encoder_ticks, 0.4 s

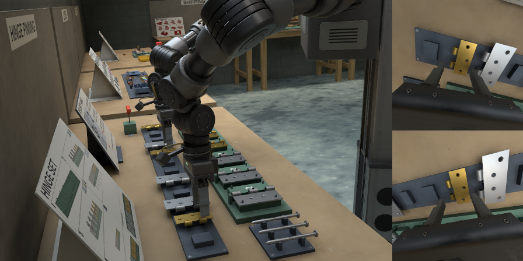R joints 79 -16 -125 39 -57 20 -50, 577 30 51, -4 7 -100, 41 -91 -8, 62. L joints 82 60 -123 106 -57 -16 -22, 385 456 50, -3 8 -100, 42 -91 -8, 62. Torso joints 924. Base. Camera 207 1292 514, 20 -93 -31, -98 -19 -6
2944,1864,621,2493,1396,2281,1480,62,2985,2736,653,3257,1396,1869,1799,62,924,0,0,2048

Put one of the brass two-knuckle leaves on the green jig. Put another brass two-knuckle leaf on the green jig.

2903,1840,579,2419,1422,2309,1461,62,2945,2716,653,3221,1433,1861,1777,62,924,0,0,2048
